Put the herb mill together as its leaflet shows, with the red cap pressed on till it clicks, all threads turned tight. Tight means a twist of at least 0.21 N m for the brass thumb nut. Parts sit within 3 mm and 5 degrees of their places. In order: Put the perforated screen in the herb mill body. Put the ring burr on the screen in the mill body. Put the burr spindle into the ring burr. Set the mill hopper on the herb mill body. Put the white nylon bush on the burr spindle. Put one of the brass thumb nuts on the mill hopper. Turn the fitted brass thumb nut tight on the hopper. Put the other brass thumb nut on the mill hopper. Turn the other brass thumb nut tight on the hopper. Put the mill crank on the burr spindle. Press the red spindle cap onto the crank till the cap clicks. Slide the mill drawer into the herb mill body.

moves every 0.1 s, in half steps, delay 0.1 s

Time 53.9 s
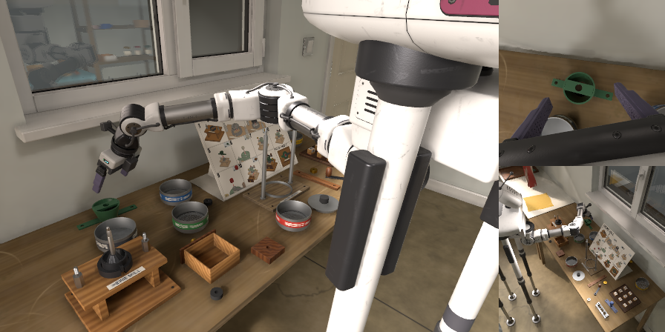C527 R406620452453586518536500593100e523558449

R491528494
R497512497
hold
hold
hold
R490522506
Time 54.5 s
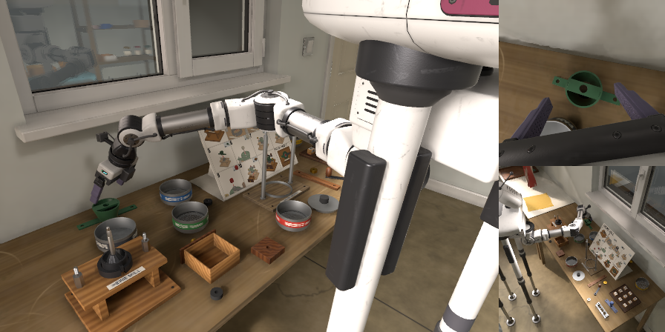C527 R404625450452586516532500595100e520563448

R481546507
R482554505
R489548503
R493536502
R495528503
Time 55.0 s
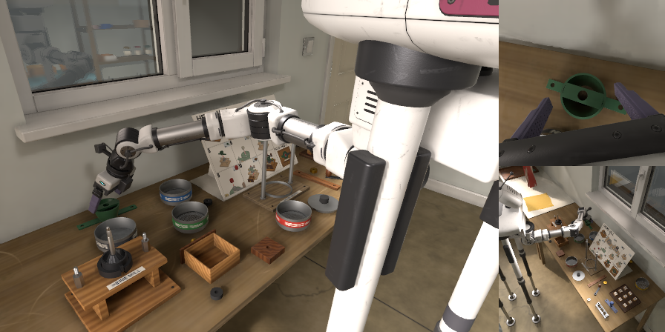C527 R400636452452586516532500595100e516569445

R496518501
R498508499
R500502500
hold
R500500500
hold
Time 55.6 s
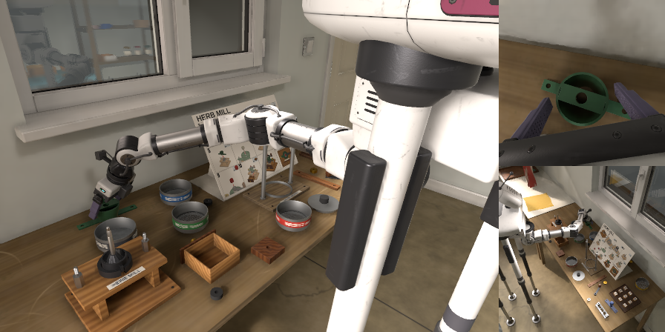C527 R399640452452586516532500595100e515571444

R500500500500498500460
R500500500500498500460
R500500500500500500460
hold
R500500500500500500460
R500500500500500500460
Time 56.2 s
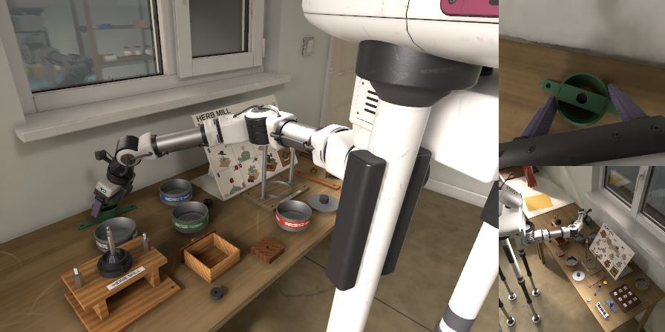C527 R399640452452586516531500595077e515571444

R500496500500500500490
R500476500500500500490
R503450497500500500490
R509428484
R514416471499498502500
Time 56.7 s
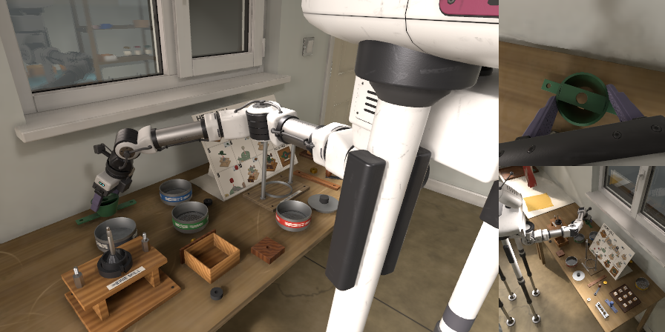C527 R400633451452586516531500595077e516569445

R518408463
R520404458500498500500
R523402452
R524406449500498500500
R529414439500496500500
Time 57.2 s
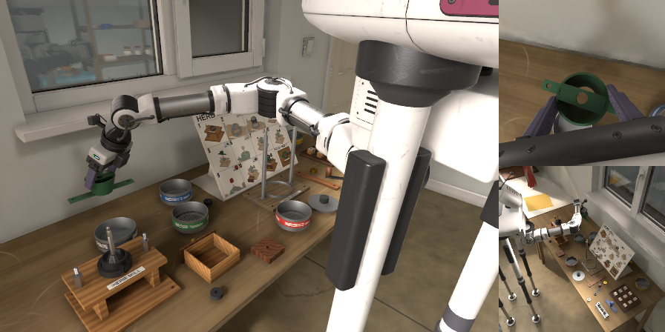C527 R405608440451586515530500595077e521554448

R533428430
R541452418
R546476407500498500500
R547486403500496500500
R547488403
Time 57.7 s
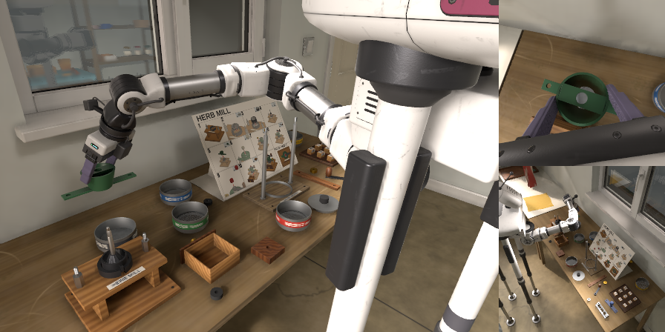C527 R416595418451586515528500596077e526543448

R548486401498498499500
R548484401
R547486403500498500500
R547492405500496500500
R538516421
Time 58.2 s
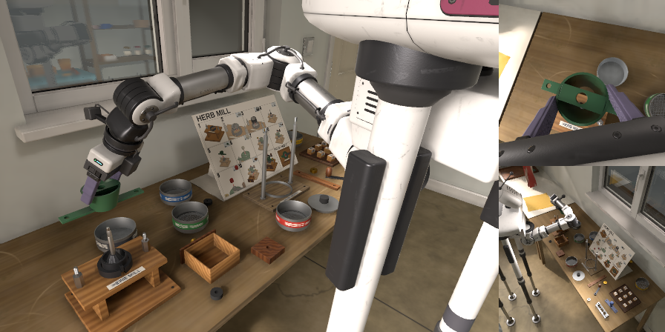C527 R429591391450586513526500597077e524536445

R528540443
R513552468
R503550490
R501534498
R502514501
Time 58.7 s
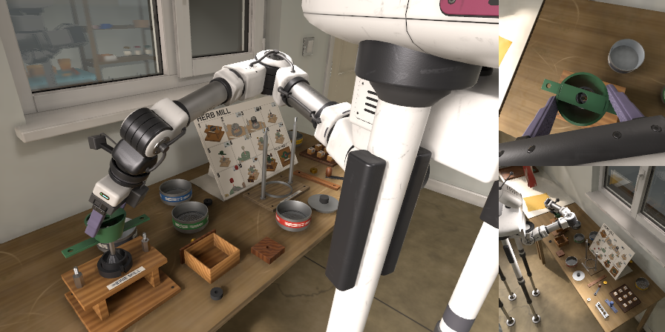C527 R433602381451586513525500597077e519538443

hold
hold
hold
R500510500
R501522498498498499500
R501526498
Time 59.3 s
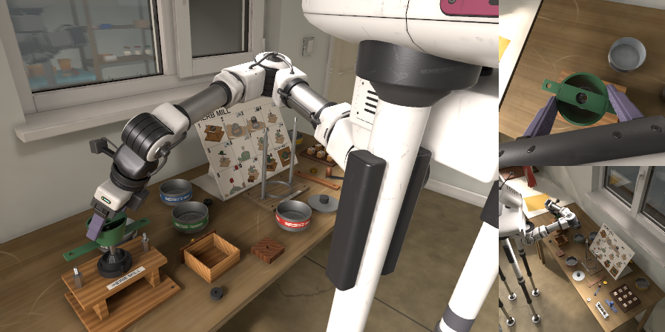C527 R434604381451586513525500597077e518539443

R498520499
R501514498
R500512500
R500512500
R500514500
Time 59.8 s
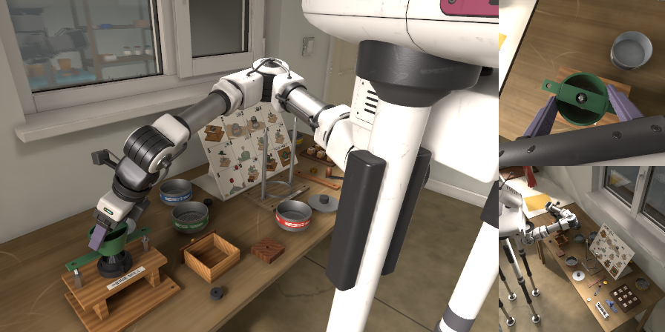C527 R433609381451586511524501597077e517543443

R500512500
R500510500e497500497
R500506500e500498500
R500502500e500500500
hold
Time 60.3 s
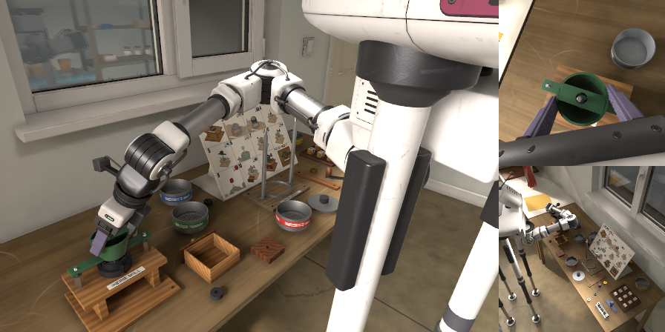C527 R433613381451586511524501597077e517544443

R501500498
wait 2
R500502500
R500504500
R499506498
R499506498
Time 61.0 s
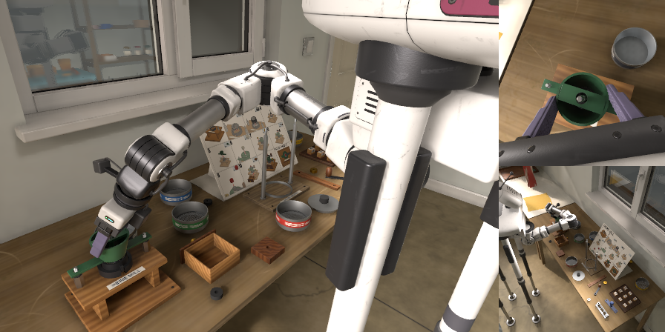C527 R433614381451586511524501597077e516544443

R501506498
R501506498
hold
hold
R498500499498500499518
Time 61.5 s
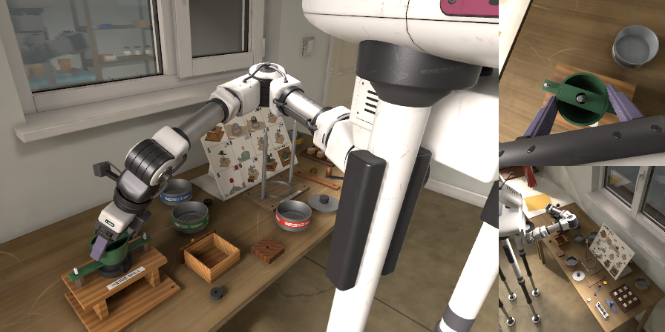C527 R433615381451586512524501597077e516545443

hold
hold
hold
hold
hold
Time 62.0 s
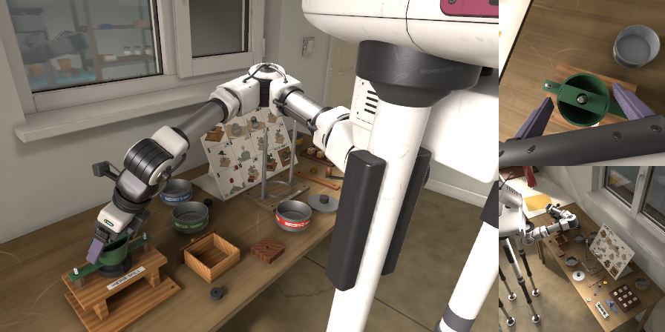C527 R433615380451586511524501597095e516545443

R502496501
R502472501
R500450500
R500460500
hold
hold
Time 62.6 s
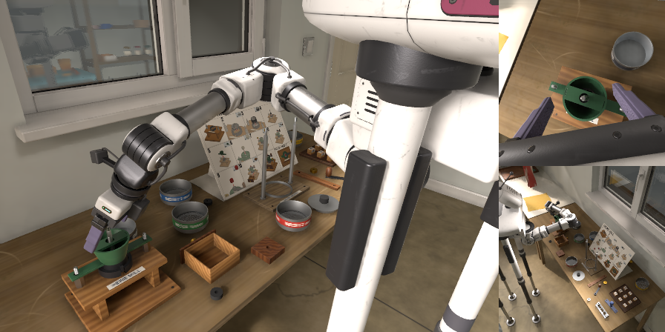C527 R433608380451586511524501597095e517542443

hold
R521474522500508500460
R541448546500516500460
R554436560500518500460
R561438566500520500500
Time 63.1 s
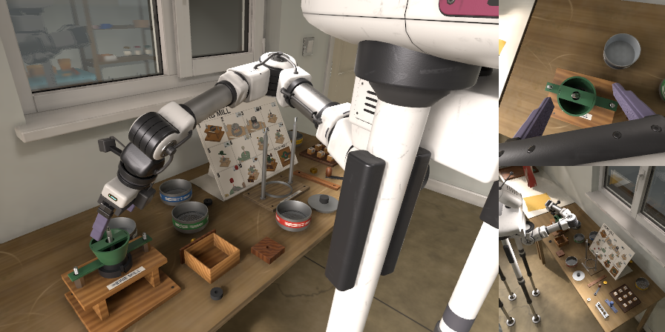C527 R438602385452586514530501596095e523538445

R562440569500522500500e583492529
R564440569501522498500e582502526
R566440572501522498500e586494519
R566442572502522501500e591482510
R568446570502522501461
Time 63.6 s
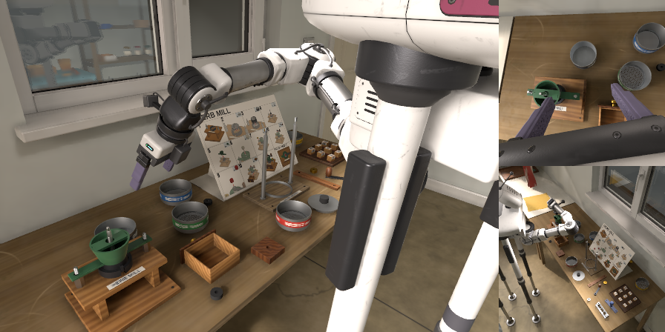C527 R455586404455587523548502588083e547534452

R572450571501522498500
R575458574501522498500
R577464575501522498500
R580470573500522500500
R582476572500522500500
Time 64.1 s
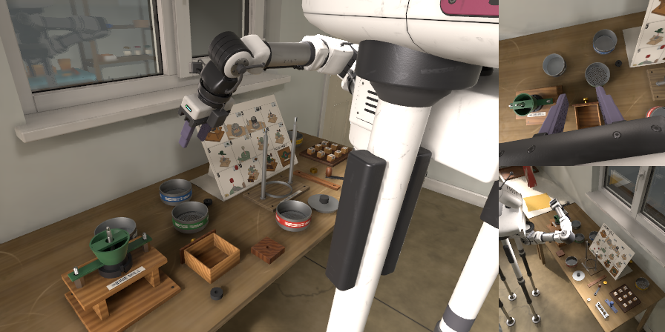C527 R475573423461587532565501576044e573532452

R584484573501522498500e596522483
R586490571501522498500e591530479
R586496571500522500500e597516464
R587498569500522500500e597510456
R590500566501522498500
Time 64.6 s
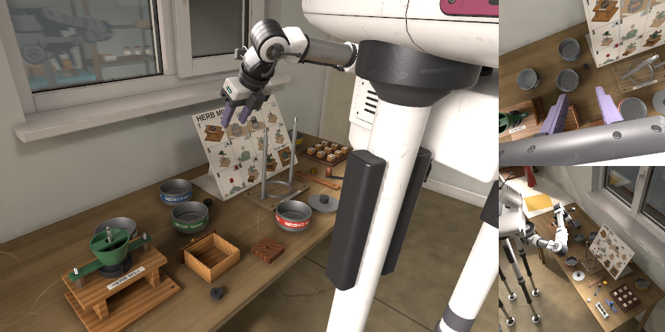C527 R498569442468587539579501562044e601537446

R590502566501522498500
R592502564500522500500
R593500562500522500500
R593498561501522498500
R593500561501522498500
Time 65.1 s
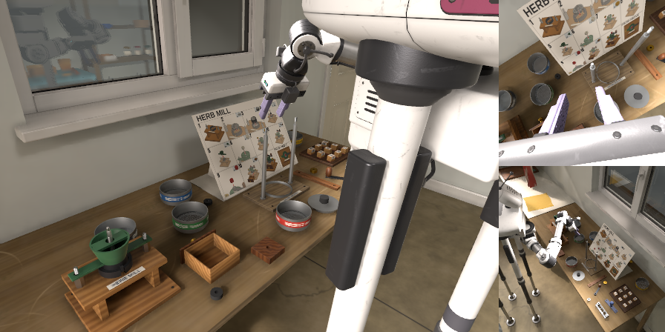C527 R523569460477587544590501544044e623544433

R596502559501522498500
R596506557500522500500
R595514553500522500500e537532456
R594522550500522500500
R592534550501522498500
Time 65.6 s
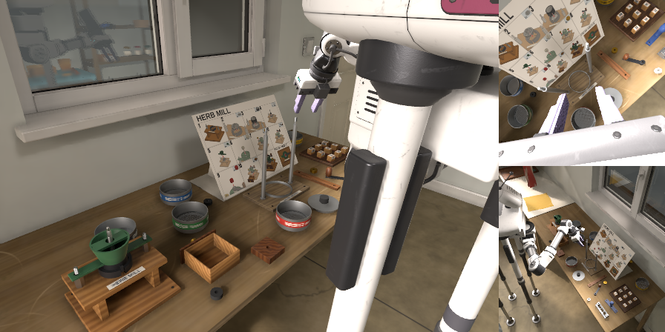C527 R549570475487587548597501525044e637552419

R591544547501522498500
R588552543500522500500
R585558540500522500500
R581564537501522498500
R578568534501522498500
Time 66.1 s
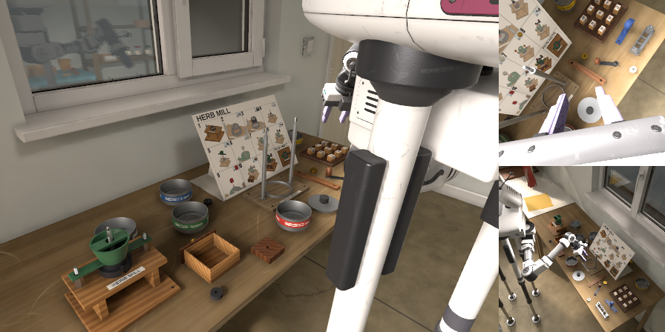C527 R574583488497587549600501505044e644562408

R574572533500522500500
R572576532500522500500
R571578530500522500500
R569578527500522500500
R569580527500522500500
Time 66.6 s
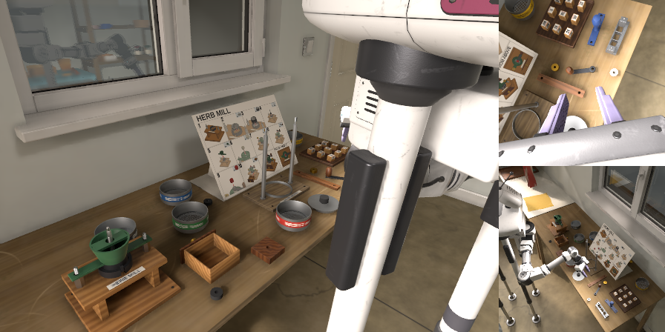C527 R595603497507587548599501484044e647572401

R569580527501522498500
R565576526501520498500
R560570523500518500500
R545560516500514500500
R528548512500510500500
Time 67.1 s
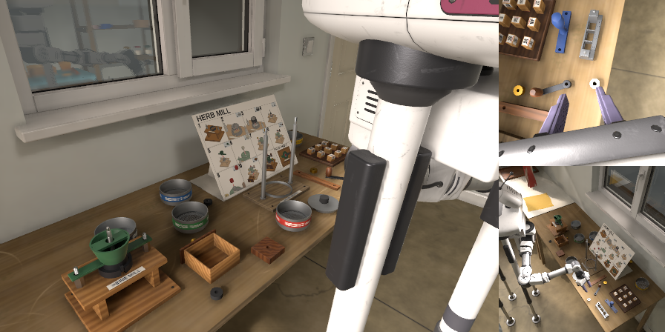C527 R614624504517587546594500465044e646582398

R513528506
R505510504500502500500
R502500501
hold
R500500500
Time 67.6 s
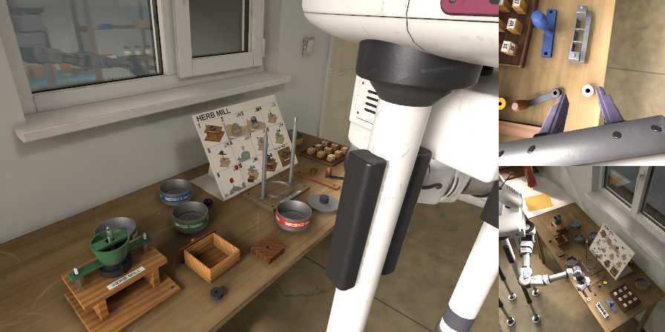C527 R618631505519587545592500461044e645585398

hold
R502504501
R509524505
R516546509
R514552508
R506548508
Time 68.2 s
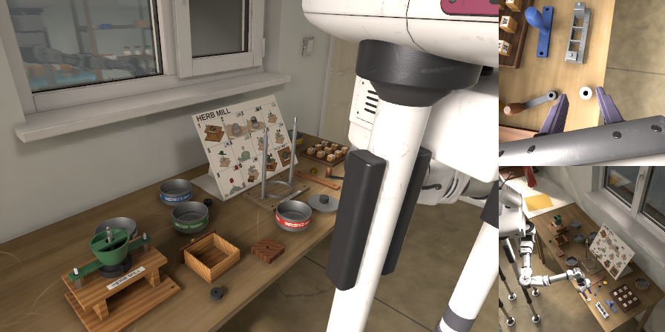C527 R620636506519587545592500461044e645588398

R502538507
R503528505
R501516502
R499508502
R500504500
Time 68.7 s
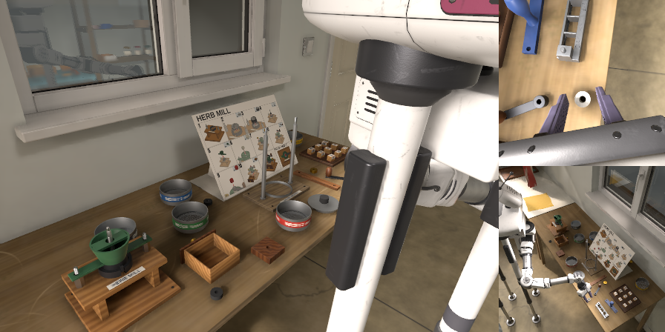C527 R621645508519587545592500461044e643592398

R500502500
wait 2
R500500500500500500460
R500500500500500500460
R500500500500500500460
hold
R500500500500500500460
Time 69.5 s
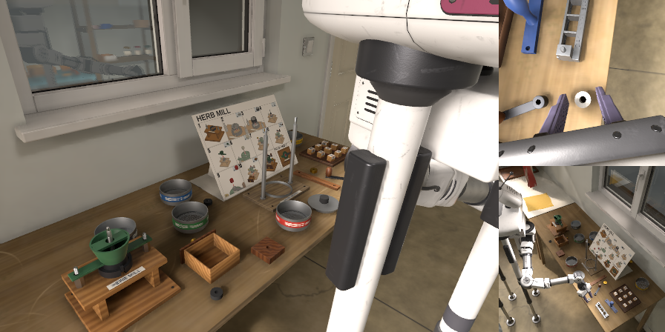C527 R621646508519587545592500461040e643592398

hold
hold
hold
R498486499
R496464499500498500500
R483442493500492500500
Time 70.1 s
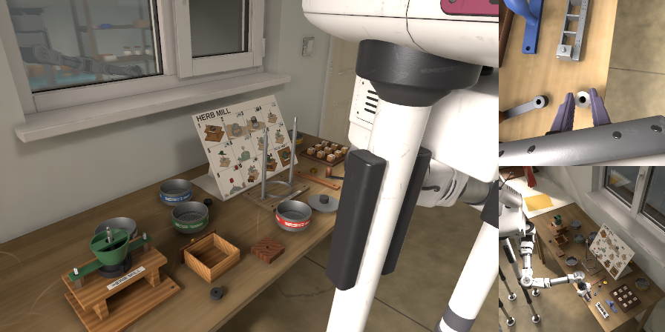C527 R621645508519587545592500461024e643592398

R463430484500486500500
R446424477500480500500
R435418474500476500500
R431416473500474500500
R429418470500474500500
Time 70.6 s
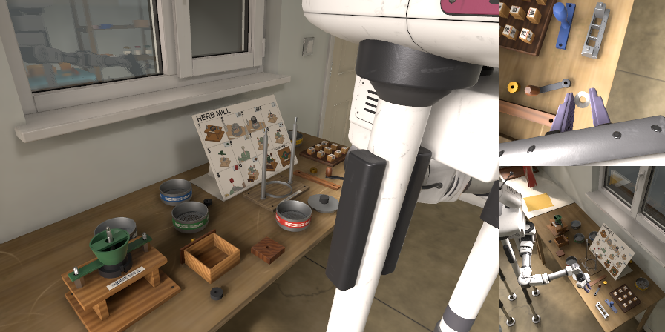C527 R610626503512587548597500475024e646583398

R429418470500476500500
R429418470500476500500
R427418470498474501500
R425422469498474501500
R422426466500474500500
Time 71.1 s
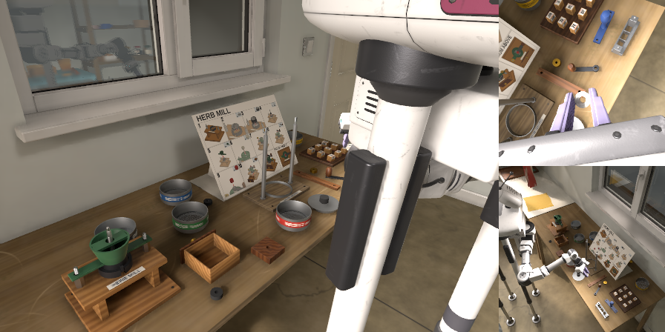C527 R590603495501587549600500498024e647572400

R419430463500476500500
R415436460499476502500
R414442458499474502500
R411450455500474500500
R408458450500476500500
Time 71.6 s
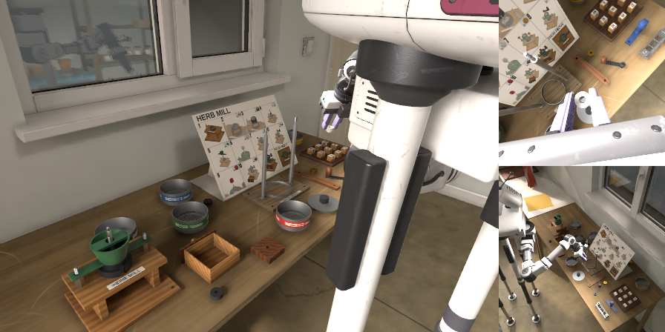C527 R567585485489587548598500522024e644562408

R405470447499476502500e473480545
R403482445499474502500e468488549
R404492443500474500500
R404496441500474500500
R403500438500476500500
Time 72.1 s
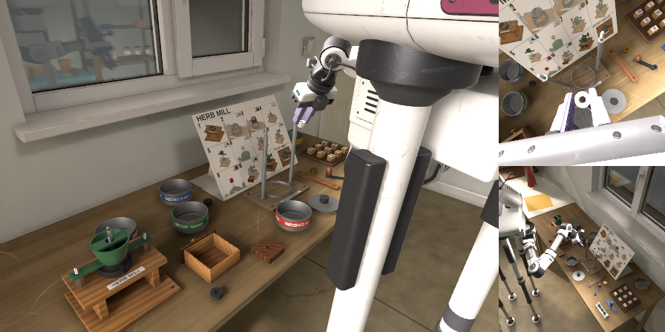C527 R541578470479587544590500544024e636555421

R405500437499476502500
R406500435499474502500
R406500433500474500500
R409500432500474500500
R409500430498474501500
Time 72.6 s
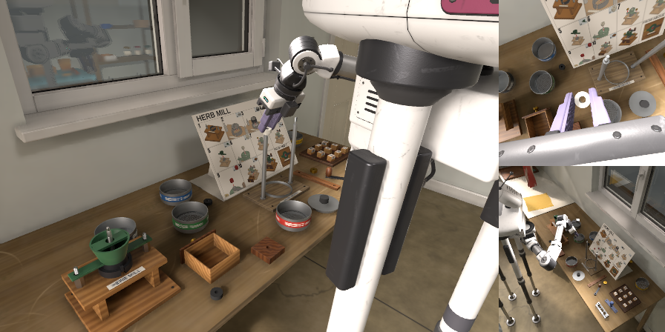C527 R515578453469587538577500564024e621548436

R412500428498476501500
R412502428500476500500e408478548
R412504426500474500500e404480542
R415506425499474502500e400480533
R417508424499474502500e398480526
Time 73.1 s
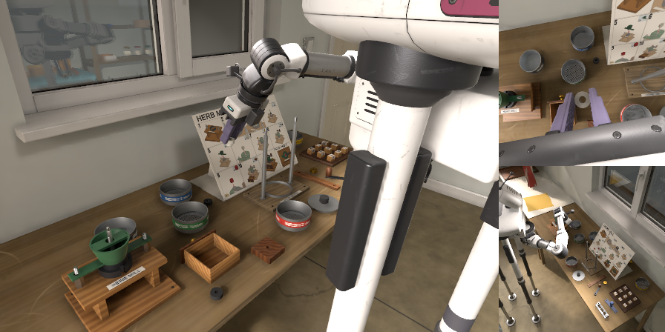C527 R491578433461588529560500580024e596541449

R418512422500476500500e392486525
R418516422500476500500e390490518
R420520420500474500500
R423522419499474502500
R425524417499474502500
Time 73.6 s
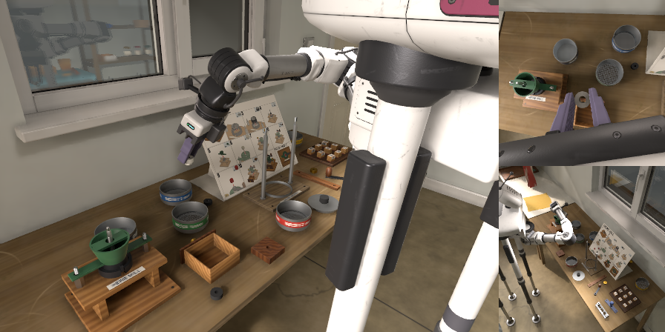C527 R468582412456588519539500592024e566536454

R426526420500476500500
R426528420500476500500
R428530420498476501500
R434530424498476501500
R448532440499480502500
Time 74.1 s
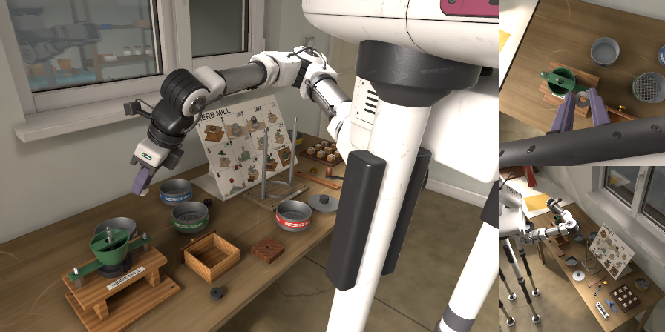C527 R447589390452588508517500599024e537537451

R467538462500486500500
R484532481
R493518494
hold
hold
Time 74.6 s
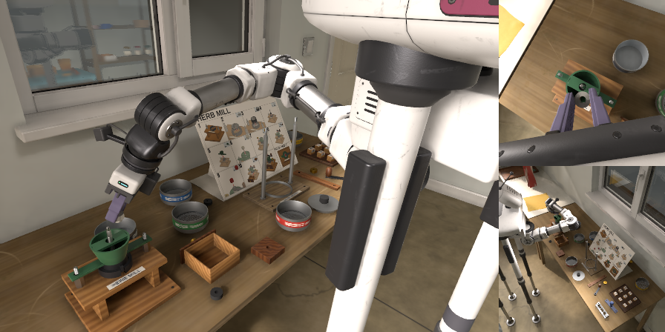C527 R439597380452588503507501600024e525541447

hold
R481506501502500501500
R464512503
R468512502
R485510502
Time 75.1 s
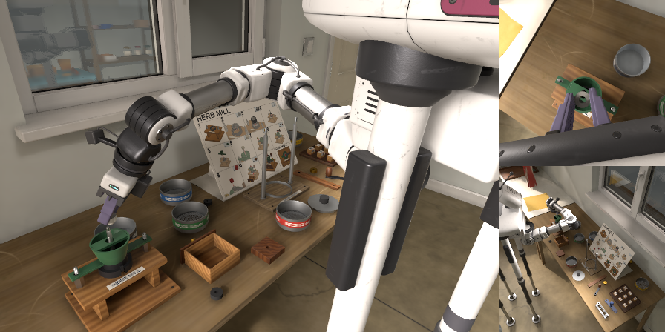C527 R434599381452588503507500600024e523542446

R494510500
R498510499
R500514500
R501518498
R501522498
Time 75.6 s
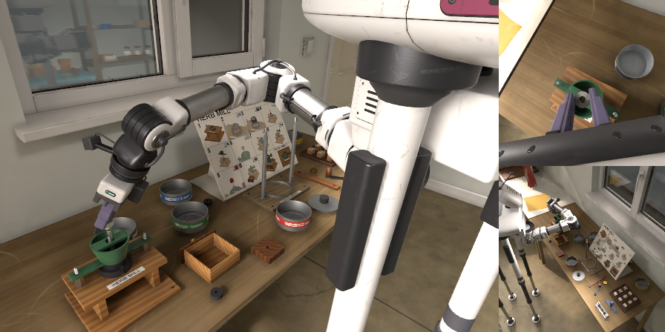C527 R433602381452587503507500600024e521544446

R501526498
R501526498
R499524496
R499520498
R500516500
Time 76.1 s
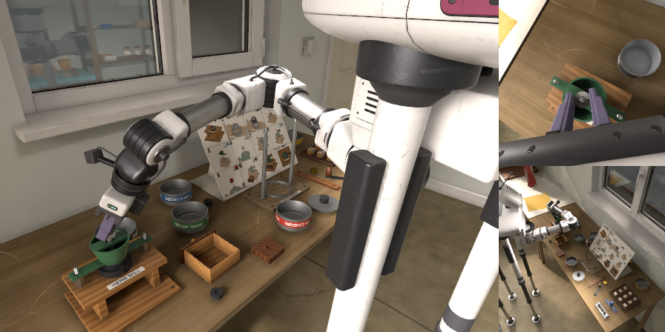C527 R433609380452587503507500600024e520547446

R500512500
R500512500
hold
hold
R500504500500500500516
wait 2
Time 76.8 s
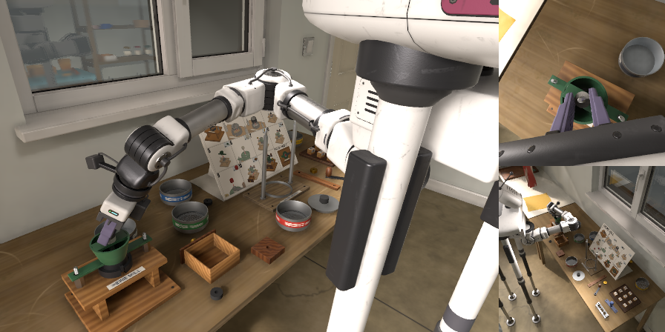C527 R433611380451587503507500600024e519549446

hold
hold
hold
hold
hold
R506460508500504500500
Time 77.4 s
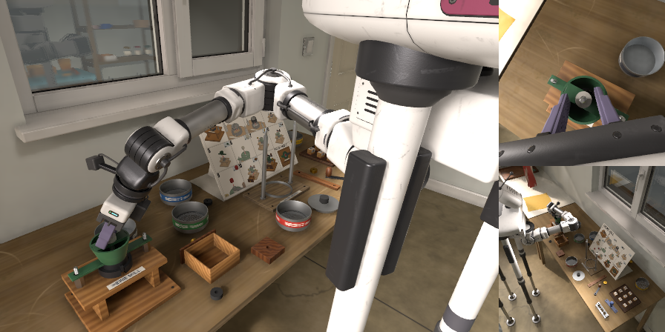C527 R433612380451587503507500600040e519549446

R514422518499508498500
R533414538495518496500
R550426559493526494500
R560434570493530494500
R561438573493532494500
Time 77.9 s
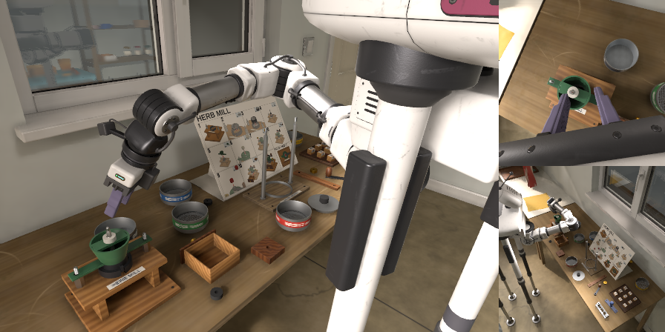C527 R440595388454589507519503598040e529540449

R563440573491532494500
R563442575491532494500
R566448578493534496500
R567452580493534496500
R569458581493532494500
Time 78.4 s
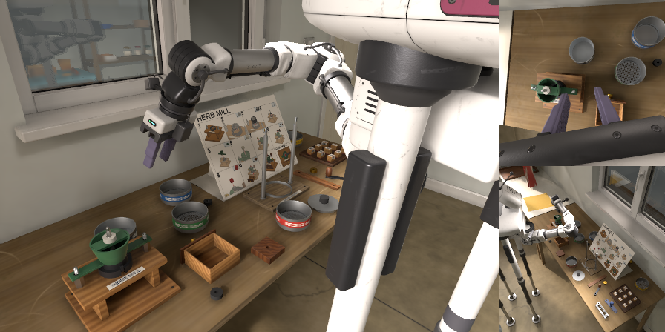C527 R457579408461591513548508587040e553534453

R571464583493532494500e585500500
R572474586493532496500e585510498
R574482586493532496500
R576490587493534496500
R574496586493534496500
